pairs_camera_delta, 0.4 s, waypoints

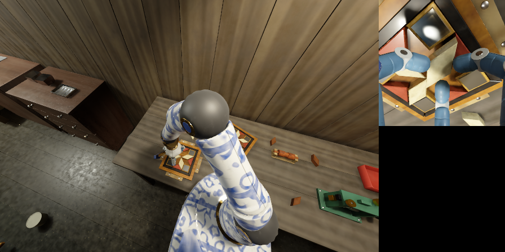R -86 175 771, 0 55 84, -5 -84 55, 29, tips 0 -23 133, 19 11 132, -19 12 132. Base. Camera 1583, 0 -56 -83

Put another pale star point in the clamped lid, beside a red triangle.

position x=+0 y=+6 z=+10 rotation rx=-0.1 ry=+0.4 rz=+0.5 grip=-15 thumb thumb_x=+0 thumb_y=+3 thumb_z=-1 index index_x=-1 index_y=-2 index_z=-1 middle middle_x=+1 middle_y=-1 middle_z=-1 | base forward=+0 left=+0 turn_left=+0.0
